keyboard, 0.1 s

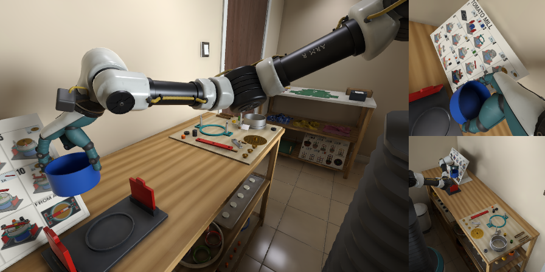R -285 242 364, 1 100 1, -100 1 -1, 91, tips 15 -4 124, 24 102 125, 6 101 125, -10 43 56, -22 41 51. Base. Camera 425, 1 41 91, 100 -2 0

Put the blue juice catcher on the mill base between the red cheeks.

> w1 x14 B 1 1 0.6
